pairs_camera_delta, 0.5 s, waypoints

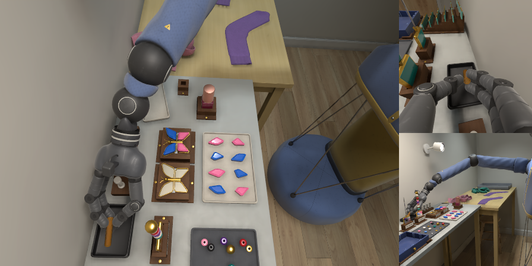R -202 194 542, -21 96 16, -97 -22 5, 2, tips 0 -15 177, 15 10 179, -15 10 178. Camera 637, 6 -49 -87

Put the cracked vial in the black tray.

position x=+0 y=+2 z=+2 grip=+30 thumb thumb_x=+0 thumb_y=-11 thumb_z=+0 index index_x=+0 index_y=+20 index_z=-1 middle middle_x=+0 middle_y=+20 middle_z=+0
